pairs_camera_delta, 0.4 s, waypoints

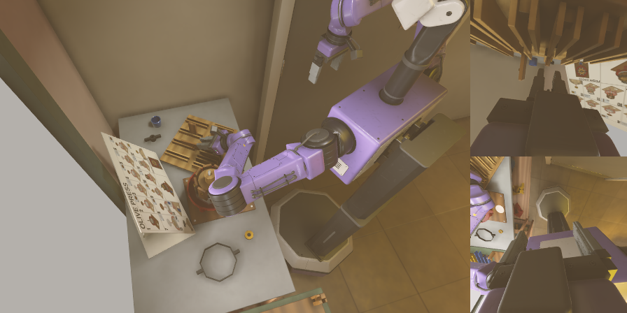R 290 -276 936, -2 52 86, 79 -51 33, 94. L -138 -54 1198, -80 1 60, -38 77 -52, 20. Base. Camera 1085, 2 -52 -86

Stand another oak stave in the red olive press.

R: position x=+0 y=+0 z=+0 | L: position x=-14 y=+8 z=+26 rotation rx=+0.0 ry=-0.3 rz=+0.2 | base forward=+0 left=+0 turn_left=+0.0
